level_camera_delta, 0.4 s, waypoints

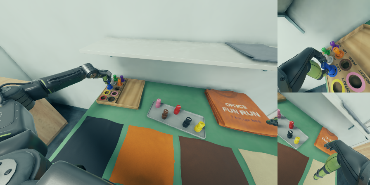R 441 286 111, 0 100 0, 31 0 95, 96, tips 15 -12 123, 21 106 124, 4 106 125, -13 107 122, -28 104 102. L -236 421 596, 3 98 21, -14 21 -97, 20, tips 14 -27 124, 23 -61 125, 6 -61 125, -10 -43 56, -22 -42 51. Base. Head 18 42. Camera 510, 0 67 74, 100 0 0

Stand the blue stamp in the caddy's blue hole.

R500500500 L500508500501500500486t500485496i500504499m500508497r500500500l500500500 B500500500
